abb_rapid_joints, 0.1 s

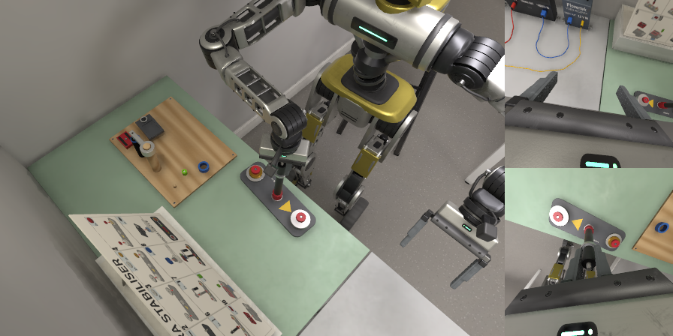R joints 78 16 -82 94 -101 96 49, 421 -9 175, 0 0 -100, 47 -88 0, 21. L joints -22 68 30 128 -119 66 21, 429 383 245, 69 -6 -72, -10 -99 -1, 110. Torso joints 471. Base. Camera 824 224 1004, -38 -31 -87, -64 77 1
T_ROB_R: MoveAbsJ [78.5,15.8,-81.8,93.9,-100.7,95.6,48.7], vmax, fine, tool0;
T_ROB_R: g_MoveTo 21.1;
T_ROB_L: MoveAbsJ [-21.6,68.3,29.6,128.0,-118.6,66.3,21.4], vmax, fine, tool0;
T_ROB_L: g_MoveTo 110.0;
Set_torso [471.2];
Set_base [0.0,0.0,0.0];

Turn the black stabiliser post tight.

T_ROB_R: MoveAbsJ [77.3,15.9,-80.4,94.4,-101.7,96.8,75.3], vmax, fine, tool0;
T_ROB_R: g_MoveTo 12.2;
T_ROB_L: MoveAbsJ [-21.6,68.2,29.8,128.2,-118.6,66.4,21.4], vmax, fine, tool0;
Set_base [-0.2,0.0,0.0];
